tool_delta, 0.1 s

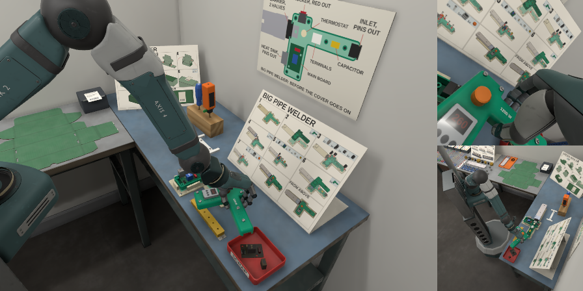R 61 625 545, 4 100 -3, 95 -3 30, 33, tips 16 20 124, 22 67 125, 4 67 125. Base. Camera 1520, 1 61 80, 100 -1 0

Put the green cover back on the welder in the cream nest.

R549495499500500490485t500520495i499488496m500493498
